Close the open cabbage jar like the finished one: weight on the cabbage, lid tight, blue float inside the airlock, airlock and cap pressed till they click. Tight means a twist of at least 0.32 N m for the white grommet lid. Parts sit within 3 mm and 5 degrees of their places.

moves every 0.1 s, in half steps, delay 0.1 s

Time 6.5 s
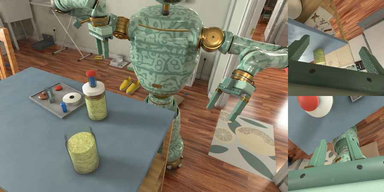C537 R452584434501600500440500580042e405541486 L562607364449571451510449415110e653584426

R395524519501528502500 L391524470444542470500
R395526519501528502500 L391522476443540466500
R397528519501528502500 L396522483443538462500
R399530518501528502500 L395524488445538459500
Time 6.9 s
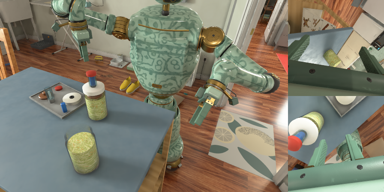C537 R430590438501600500457500590042e399549500 L539611359451562439472422444110e633605412

R398532516501526502500 L397524493445536459500
R398534516501526502500 L398524495445536459500
R401538517501526502500 L401524498445536459500
R402542517501528502500 L401526500445536459500
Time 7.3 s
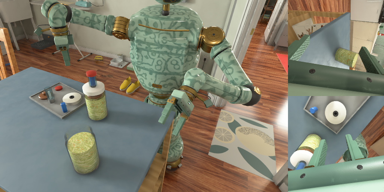C537 R412597440501600501473500596042e396557510 L520615358451551430442420482110e614614405

R404548516501528502500 L402528502445536459500
R406552516501526502500 L401530505445536461500
R411556516501526502500 L401532507446538463500
R414562515500528500500 L401534507446540463500
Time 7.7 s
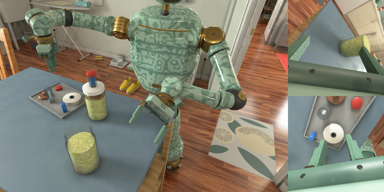C537 R392608443501600501492499600042e396563515 L498621358445537426423443529110e600615402

R420572513499528503500 L402534509444540463500
R430580512499528503500 L404536510445540465500
R444586510501528502500 L415534509450538470500
R454590508501526502500e498510492 L428530506458532474500
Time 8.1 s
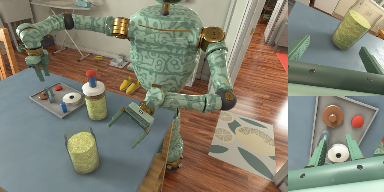C537 R378625445502600501513499599042e396568516 L477628360432524431427481565110e587613399

R472578503499522503500e498504492 L449524506470524480500
R486558502499516503500 L470518504481516487500
R494530500498508501500 L488510502490508495500
R498510501
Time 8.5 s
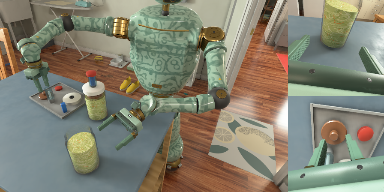C537 R374638446501600500525499597042e395569514 L469631361426520436435500576110e582611398

hold
L502500499
hold
hold
R499510496501500502500 L489494485
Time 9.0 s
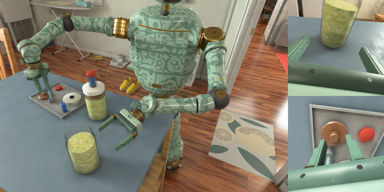C537 R374638446501600500525500597042e395569514 L469631361426520436435500576110e582611398

R500520494 L476490470
R500526494501500502500 L463492464
R499524498 L459498463
R498520501 L459500463
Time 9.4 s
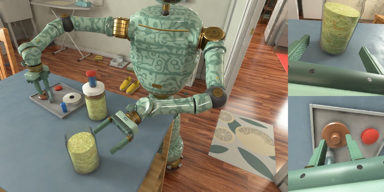C537 R374642445500600500525500597042e395569512 L463630355426520436435500576110e574608398

R500514500 L459502463
L459502463
R501500502 L459500465
L469500474
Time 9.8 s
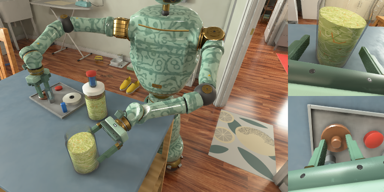C537 R374645445500600500525500597042e395570511 L453631345426520436435500576110e562605400

L480500483
L491498492
hold
hold
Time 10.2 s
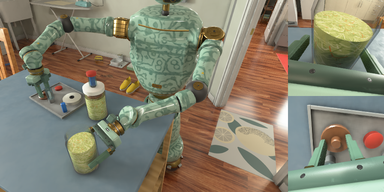C537 R374645445500600500525500597042e395570512 L450631343426520436435500576110e558604401

R500500500500500500493 L502498499499500498493
hold
R502498499498500501493 L502500499500500500493
R503498501
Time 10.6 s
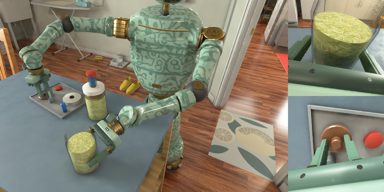C537 R374645445500600500525500597029e395570512 L450631343426521436435500576096e558604401

R501498502500500500493 L501498502500500500493
hold
R500498500500500500493 L500498500500500500493
hold
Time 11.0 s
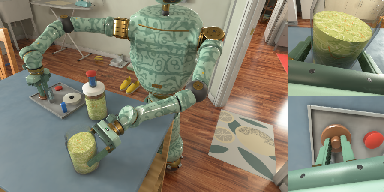C537 R373645445500600500525500597021e395570512 L450631343426521436435500576093e558604401

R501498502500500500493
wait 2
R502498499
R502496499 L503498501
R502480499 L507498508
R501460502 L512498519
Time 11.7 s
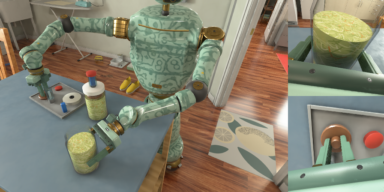C537 R373644445500600500525500597021e395570512 L450631343426521436435500576093e559604401

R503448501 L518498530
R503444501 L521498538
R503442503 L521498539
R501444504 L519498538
